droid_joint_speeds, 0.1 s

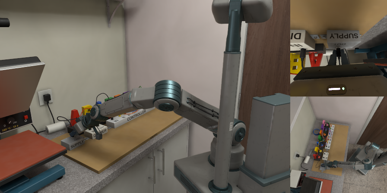R joints 82 -54 124 87 73 14 -30, 439 637 75, 60 52 -61, -65 76 0, 13. Torso joints 490. Base. Camera -652 690 568, 89 -36 -29, -38 -92 -2

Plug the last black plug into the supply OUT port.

[0.03, 0.02, 0.11, 0.05, 0.07, -0.10, -0.12, 1.00, 0.000, 0.000, 0.000, 0.00]
